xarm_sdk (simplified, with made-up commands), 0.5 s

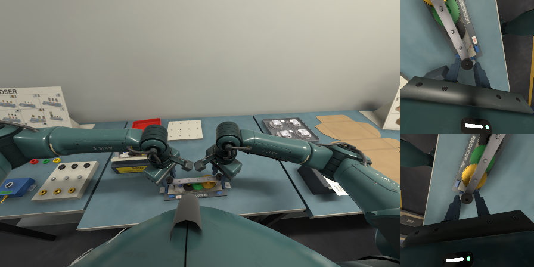R 348 -94 86, 0 1 -100, 79 62 1, 32. L 347 91 88, 0 0 -100, -81 59 0, 32. Base. Camera 111 -6 542, 71 -5 -70, -7 -100 0
right.set_servo_cartesian([348.4, -93.5, 86.2, 179.7, -0.3, 128.1])
right.set_gripper_position(249)
left.set_servo_cartesian([347.4, 90.5, 87.7, -180.0, -0.3, -126.3])
left.set_gripper_position(251)
base.move(0.0, 0.0, 0.0)

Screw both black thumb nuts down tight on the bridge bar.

right.set_servo_cartesian([348.3, -93.9, 86.2, 179.9, -0.1, 173.8])
left.set_servo_cartesian([347.2, 89.9, 86.7, -180.0, -0.3, -131.5])
left.set_gripper_position(4)
base.move(0.0, -0.3, 0.0)
